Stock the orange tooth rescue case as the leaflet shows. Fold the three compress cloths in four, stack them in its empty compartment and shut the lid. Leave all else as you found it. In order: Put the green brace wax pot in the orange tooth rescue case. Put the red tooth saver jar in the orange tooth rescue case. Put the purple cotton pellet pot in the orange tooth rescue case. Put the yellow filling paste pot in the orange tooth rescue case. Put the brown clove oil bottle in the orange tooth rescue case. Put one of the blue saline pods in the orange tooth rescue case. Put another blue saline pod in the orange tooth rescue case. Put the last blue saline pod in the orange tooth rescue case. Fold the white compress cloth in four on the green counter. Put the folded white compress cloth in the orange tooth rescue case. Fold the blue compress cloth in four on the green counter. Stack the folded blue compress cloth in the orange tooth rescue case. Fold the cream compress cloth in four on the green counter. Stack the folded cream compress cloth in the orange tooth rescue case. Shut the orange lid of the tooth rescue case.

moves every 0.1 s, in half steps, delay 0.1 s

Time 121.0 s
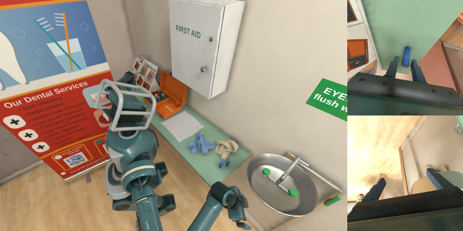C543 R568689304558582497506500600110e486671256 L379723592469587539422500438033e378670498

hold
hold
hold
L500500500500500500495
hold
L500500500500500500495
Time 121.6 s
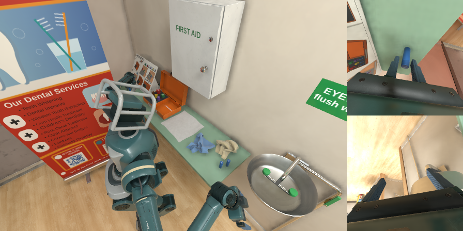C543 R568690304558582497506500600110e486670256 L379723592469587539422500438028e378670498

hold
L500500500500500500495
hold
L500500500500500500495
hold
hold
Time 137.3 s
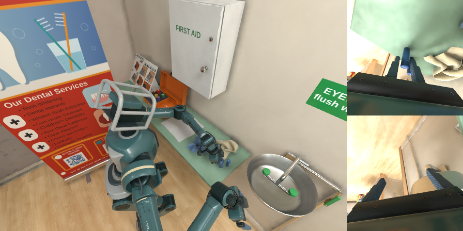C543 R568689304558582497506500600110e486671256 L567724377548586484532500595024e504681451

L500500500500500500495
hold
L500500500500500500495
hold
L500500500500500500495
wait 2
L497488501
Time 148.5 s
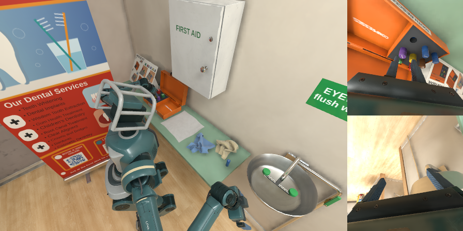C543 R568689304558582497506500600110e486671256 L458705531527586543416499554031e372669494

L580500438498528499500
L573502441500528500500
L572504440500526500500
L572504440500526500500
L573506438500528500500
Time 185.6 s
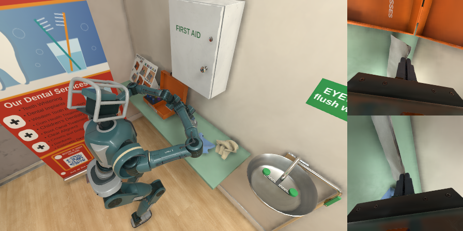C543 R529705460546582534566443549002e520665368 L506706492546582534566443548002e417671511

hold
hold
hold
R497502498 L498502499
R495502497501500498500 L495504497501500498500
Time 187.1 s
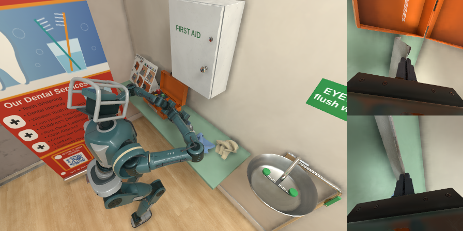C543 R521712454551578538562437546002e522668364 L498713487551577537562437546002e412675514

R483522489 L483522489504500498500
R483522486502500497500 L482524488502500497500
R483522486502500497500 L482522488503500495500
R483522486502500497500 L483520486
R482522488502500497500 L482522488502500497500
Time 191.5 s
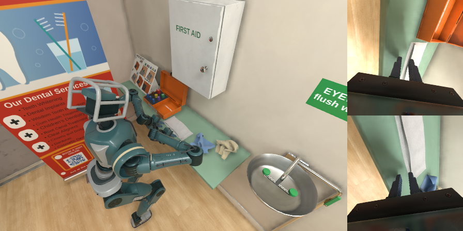C543 R494727434557571542557429542019e521679365 L471727467557571542557430542019e411687513

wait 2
R502494497 L502494501497498501500
R506488492497496501500 L502488501493496503504
R512476486492494502500 L504476501489490505500
R517468482489492502500 L508468503484486506508
R520460477486488503500 L511462502478484507500
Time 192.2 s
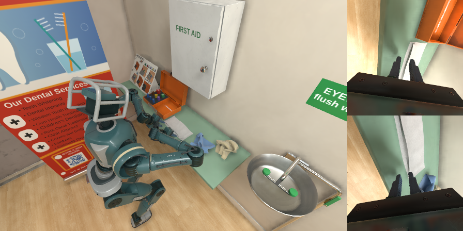C543 R495724432556572541556431545019e522677362 L472725467554574541557433548023e412686513

R522458474483486503500 L512462503476480508503
R525460473483486503500 L512472501476478508500e506476502
R525468473483486503503 L513486502477478506500e508466498
R527474475482486502500 L513494502481474504500e512476496
R526478476480484501500e496474456 L513500502483472503503e517486489
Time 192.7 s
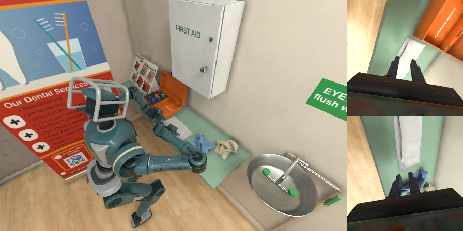C543 R501714426549579537551440561021e522668348 L475717467542585533550448570030e413680513

R524478475481482499500 L516502501485470504500e519494489
R522480474481482499504 L516502501485470504500e519488489
R524484475481484499500 L516504498485470504500e519488489
R524482475481484499500 L517502499485470504503e516490491
R523484477480484501500 L518502498485470504500e516496491
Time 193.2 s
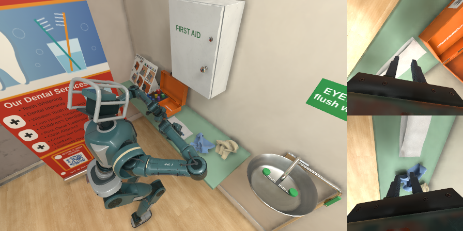C543 R508708419544585529539453579026e520662336 L479717467529591529527463589036e419677510

R523486477480484501504 L518502498486470503500e517500489
R524488475481482499500 L519502496486470503500e516494491
R524484475481482499500 L519500496486470503503e516480491
R523486477481482499500 L519502493485472504500e517486489
R524488478481484499505 L521502494485470504500
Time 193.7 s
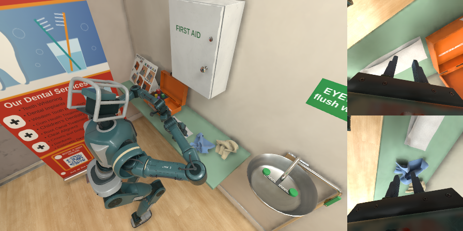C543 R514704412540590520525469592030e519660331 L484718467519595523502476597039e423674507

R526488479481484499500 L522502496485470504500
R526490479480484501500 L522504496486470503503
R527490477480482501500 L523504494484470502500
R527490477481482499504 L523504494483470503500
R529490478481482499500 L525502495485470504500
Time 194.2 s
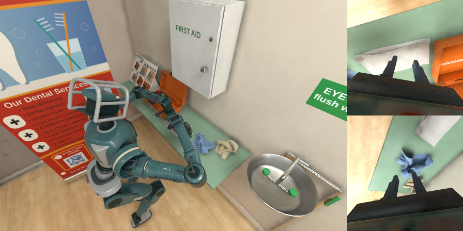C543 R521701406537592510510486598039e518659328 L490719465510599513475489596042e427677504

R531490480481484499500 L526504493485470504500
R532490481483484501500e497490493 L528510494488470504500
R533490483489484502500 L528518494489470505503
R534492489493486503500 L527534496491474506500
R533496493498488503500 L524548497494476506500
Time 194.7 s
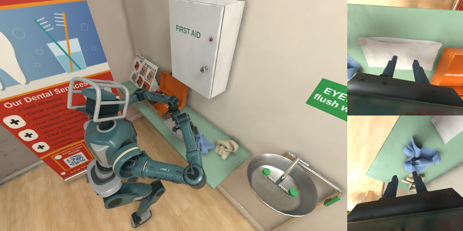C543 R529699401536593502495499600039e517658326 L497722464503600503450498587045e432680499

R527496499501492503500 L517542499495482504500
R517498499502494501500 L510526499496490502500
R507498500 L506512499
hold
hold
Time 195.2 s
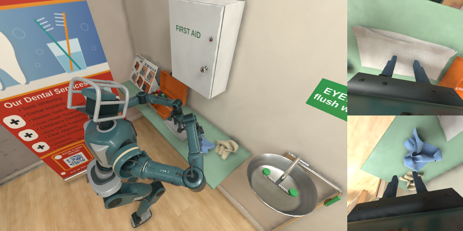C543 R534698401534594504489499599039e516659324 L501729464500600500441500581045e434683496

hold
L499504502
L497508501
L496510499
L497508498500498500500
L498506499
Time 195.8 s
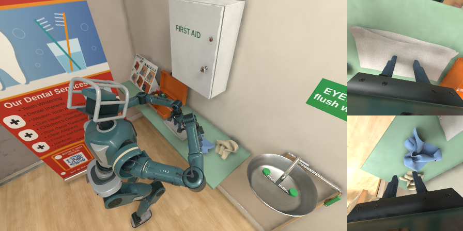C543 R534698401534594504489499599039e516659324 L500731464500600500441500581045e434684497

hold
hold
hold
L500502500
L500504500
L500506500
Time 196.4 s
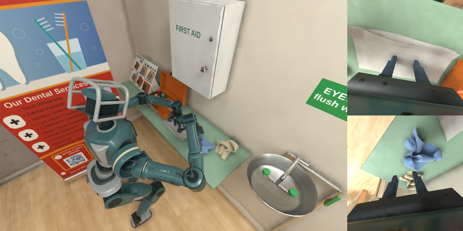C543 R534698401534594504489499599039e516659324 L500732463500600500440500580045e434685497

L500506500
L500506500
L500508500
L500508500500500500497
L500508500500500500509
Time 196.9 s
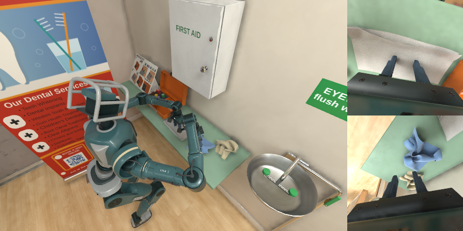C543 R534698401534594505489499599039e516659324 L500733463500600500440500580045e433685497

L500508500500500500492
hold
hold
hold
L499506502500500500493
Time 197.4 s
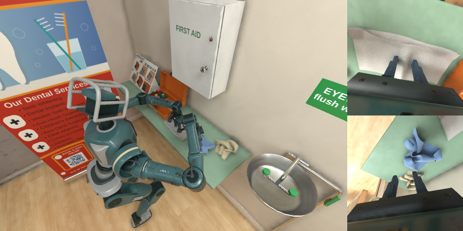C543 R534698401534594504489499599039e516659324 L500733463500600500440500580037e433685497

hold
hold
L500508500
L500506500500500500494
hold
L500508500
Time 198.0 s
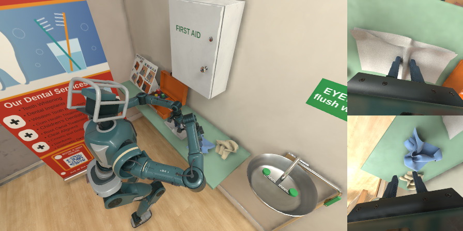C543 R534698401534594504489499599039e516659324 L500733463501600500440500580025e433685497

hold
L500506500499500502493
hold
hold
hold
L500508500500500500491
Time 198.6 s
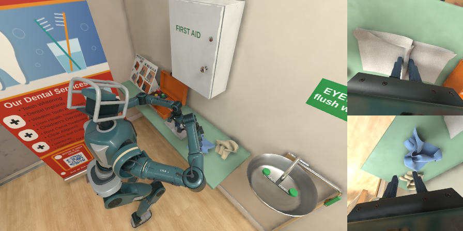C543 R534698401534594504489499599039e516659324 L500733463500600500440500580018e434685497

L500508500500500500491
L500506500500500500495
L500508500500500500495
L499508502500500500495
hold
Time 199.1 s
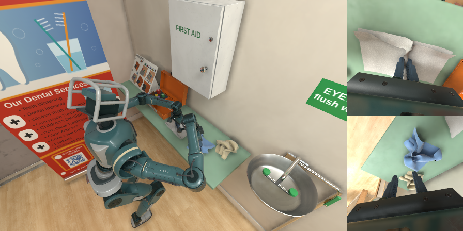C543 R534698401534594505489499599039e516659324 L500733464500600500440500580008e433685497

L500506500
hold
hold
L498508499
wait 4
L500502500
L500494500
L500480500
L500466500
L500456500
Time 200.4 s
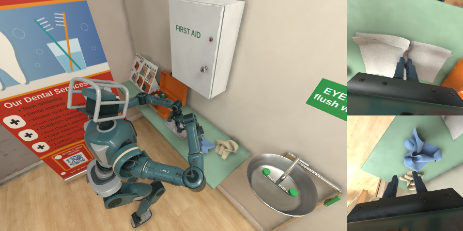C543 R534698401534594504489499599039e516659324 L500730464500600500440500580008e434683497

L500450500
L500448500499502502500
L498450499
L500450500
L500450500e503458499
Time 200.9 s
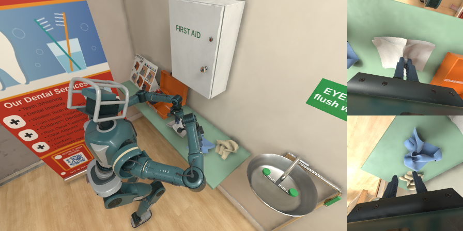C543 R534698401534594504489499599039e516659324 L500717463500600500441500581008e435677496

Re500498500 L502450501503504499500e500446500
L499450504504508498500e496450502
L497448508505514496500e489448505
L496442514506518492500e483450511
L492442519507522490500e482460512
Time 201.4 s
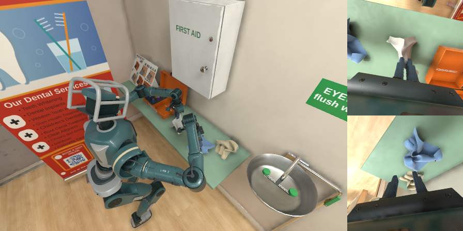C543 R534698401534594504489499599039e516659324 L500703465502600503447499585008e433663497

L490450522507522493500
L491462525509522494500
L491476525509522494500
L489488527509522494500
L489494527511524495500
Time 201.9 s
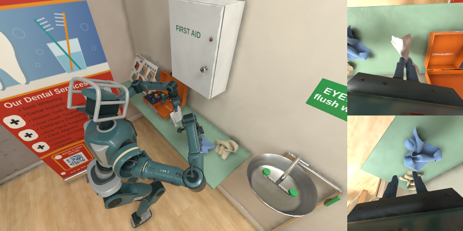C543 R534698401534594505489499599039e516659324 L497693470510599508464496593008e429659500

L488498528509524497500
L487498530511524498500
L488500533511524498500
L488498533511524498500
L487498534508524498500
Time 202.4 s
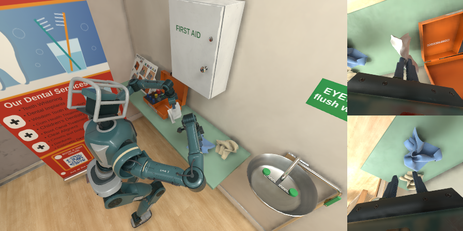C543 R534698401534594504489499599039e516659324 L494692478515598515485488598008e423659505

L487498534508524498500
L487500537511524498500
L487500537511524498500
L487498537509524497500e465500520
L489498538509524497500e467494517
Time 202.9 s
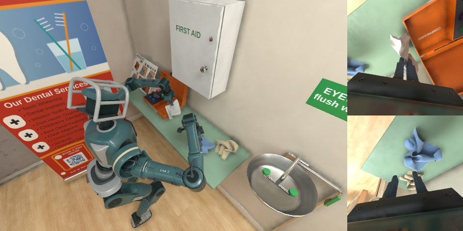C543 R534698401534594504489499599039e516659324 L491692487521596520507479597008e416660510

L489498538511524498500e467500517
L489500538511524498500e464504517
L490500537509524497500e468506515
L490498537511524498500
L491498535511524498500
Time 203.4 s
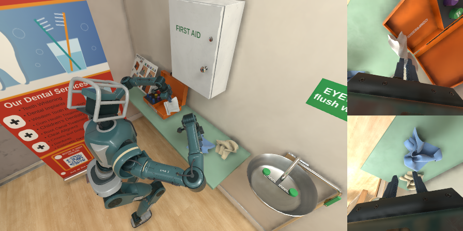C543 R534698401534594504489499599039e516659324 L487691498529593523529468590008e405660516

L491500535511522498500
L491500535513522499500
L494502534514522500500
L494504534514522500500
L496506535516522498500
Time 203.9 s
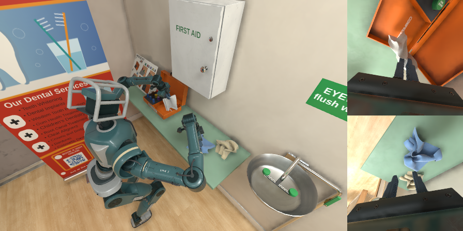C543 R534698401534594504489499599039e516659324 L485692508535590527547458578008e398662518

L496506535516520498500
L497508534514520500500
L498508535514522500500
L498510535516522498500
L498508532516518498500
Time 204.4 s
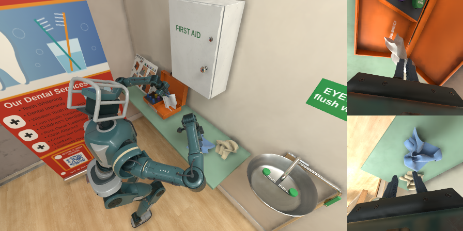C543 R534698401534594504489499599039e516659324 L484693517542585531560448560008e391665520

L498508528513516499500
L499506519507512500500
L499504512504508501500
hold
hold
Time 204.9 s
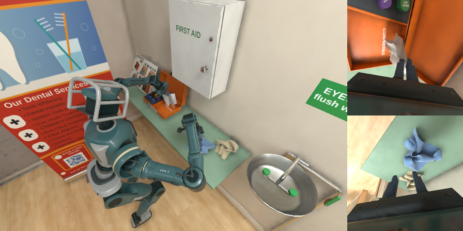C543 R534698401534594504489499599039e516659324 L484695522546582533567443549008e388666521

hold
hold
hold
hold
hold
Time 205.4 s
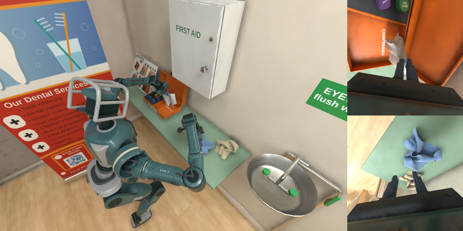C543 R534698401534594504489499599039e516659324 L484695522546582534567443548008e388666521

hold
hold
hold
hold
hold
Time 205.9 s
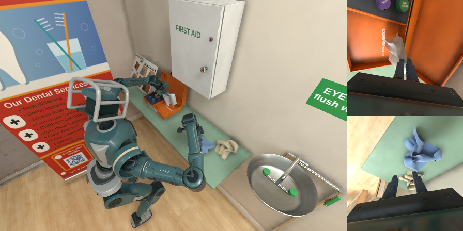C543 R534698401534594504489499599039e516659324 L484695522546582534567443548008e388666521

hold
hold
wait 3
L500502500
L500506500
L500514500501500498500
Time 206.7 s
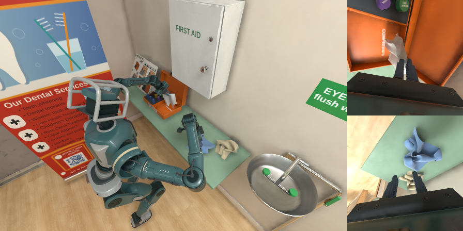C543 R534698401534594504489499599039e516659324 L484695522546582534567443548008e388666521

L500520500
L500524500501500498500
L500526500502500497500
L500526500
L498526499502498497500
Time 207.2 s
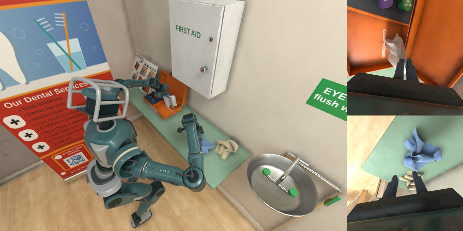C543 R534698401534594504489499599039e516659324 L484700522547581535565441548008e387668521

L497524498
L496522499501500498500
L493522496499500497500
L491524492501500496500
L488522492502500497500
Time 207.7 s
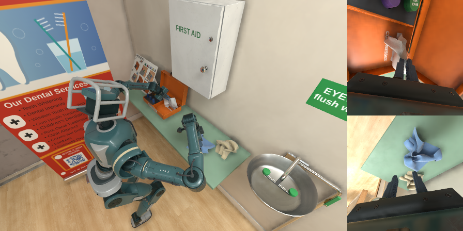C543 R534698401534594504489499599039e516659324 L483707522549579536564439547008e385671521

L487522491
L485520490501500498500
L486520488
L488522489501500498500
L488522492
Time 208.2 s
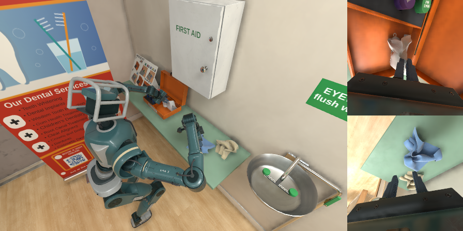C543 R534698401534594504489499599039e516659324 L479713519551578537562437546008e380675522

L487522491
L487522491
L487522491501500498500
L487520491
L486520488
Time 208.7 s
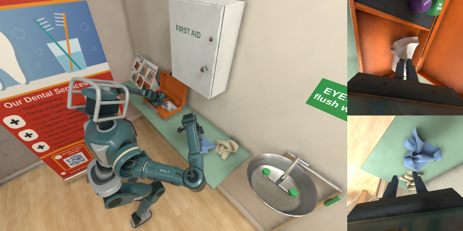C543 R534698401534594504489499599039e516659324 L476719517552577538562436546008e377677522

L486520488
L483518489
L483518489
L483518489
L484516487
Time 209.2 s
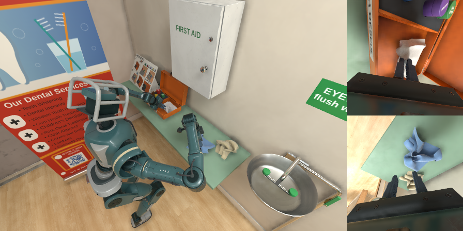C543 R534698401534594504489499599039e516659324 L472724514552577538562436546008e374679521

L484514487
L487512491
L490510493
L493506496
hold
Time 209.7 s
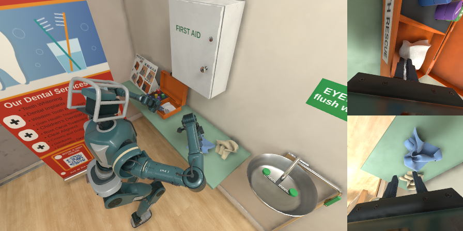C543 R534698401534594504489499599039e516659324 L469727511552577538562436546008e372680521

hold
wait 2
L502498501500500500514
L505494503
L507494504
L507494504
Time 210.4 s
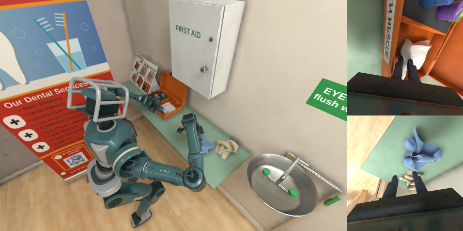C543 R534698401534594504489499599039e516659324 L469726511552577538562436546021e373680521

hold
hold
L497494498
L493490496
L490486493
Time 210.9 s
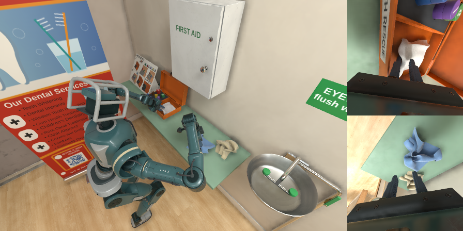C543 R534698401534594504489499599039e516659324 L469725511552577538562436546022e372679521

L488484492
L485480490
L483476489
L481470485
L478466483
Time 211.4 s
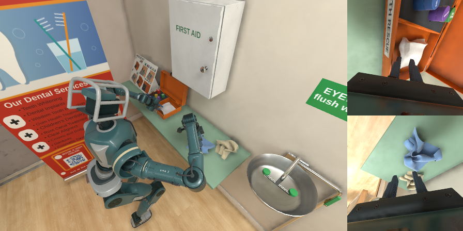C543 R534698401534594504489499599039e516659324 L465720509552577538561436546022e370677521

L476464482
L475466483
L478468486
L483472486
L487480491
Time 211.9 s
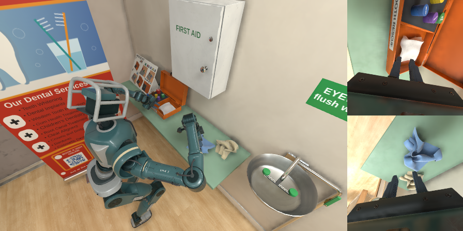C543 R534698401534594504489499599039e516659324 L459711504552577538561436546022e366674521

L492488494
hold
hold
hold
R499502502502502501500
R497502505503506499500
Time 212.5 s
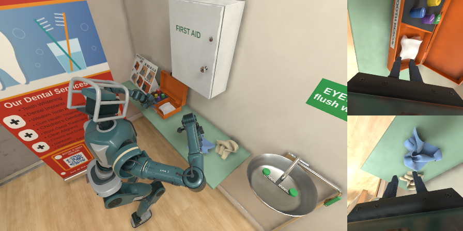C543 R534698401534594504489499599039e516659324 L458708503552577538561436546022e366674521

R494504508508510498500
R494506513512512496500
R493508517517516497500
R492510519518518495500
R491512521518520495500
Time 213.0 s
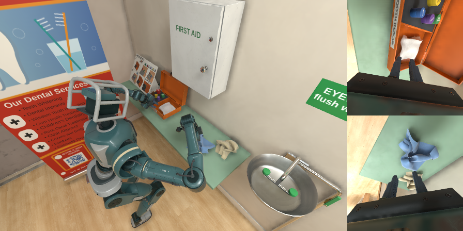C543 R533700404537592510500489599039e517660324 L458708503552577538562436546022e366674521

R492512519519520496497
R493514522519520496500
R494514520519520496500
R494514520518518495500
R494514520518518495500
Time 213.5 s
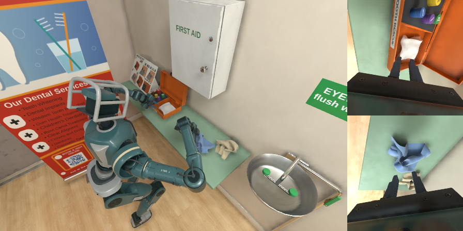C543 R531703410543588518517472594036e517662325 L458708503552577538562436546022e366674521

R496516521519520493500
R496516521521520494497
R496518521519520496500
R496518521519518496500
R496518521520518499500
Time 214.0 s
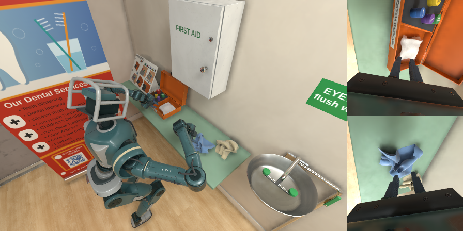C543 R529707415551582525532455583033e519665328 L458708503552577538562436546022e366674521

R496518521521516502500
R496520524522516503500
R499522523522516503500
R501524524521516504500
R502526526521516504500
